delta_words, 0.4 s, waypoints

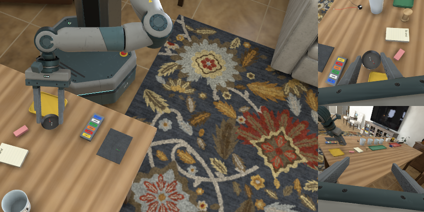R -659 844 835, 37 26 -89, -90 -13 -41, 128. L -255 1006 539, 0 78 -62, -100 -1 -1, 58. Camera 1070, 9 85 52, 100 -10 0

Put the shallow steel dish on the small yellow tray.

R right 0 tipaway 0 L left 29 down 17 away 81 tipaway 0 close 5
